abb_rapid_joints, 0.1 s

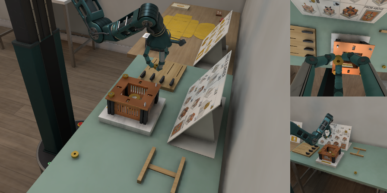R joints 17 33 93 44 -112 120, 540 -67 234, 1 1 -100, -43 -90 -1, 21, tips 0 -18 152, 15 9 152, -18 10 152. Torso joints 811. Base. Camera 759 -937 768, -23 75 -62, 94 33 5
MoveAbsJ [17.3,33.2,92.5,44.1,-111.7,120.1], vmax, fine, tool0;
g_MoveTo 21.2;
Set_thumb [0.0,-18.5,151.6];
Set_index [15.2,8.8,152.4];
Set_middle [-17.9,10.3,151.9];
Set_torso [811.3];
Set_base [0.0,0.0,0.0];

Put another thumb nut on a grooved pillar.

MoveAbsJ [24.4,35.6,83.9,45.3,-112.2,109.3], vmax, fine, tool0;
g_MoveTo 5.9;
Set_thumb [0.0,-11.2,148.5];
Set_index [4.0,3.6,147.1];
Set_middle [-6.9,2.3,145.9];
Set_base [0.1,0.0,0.0];
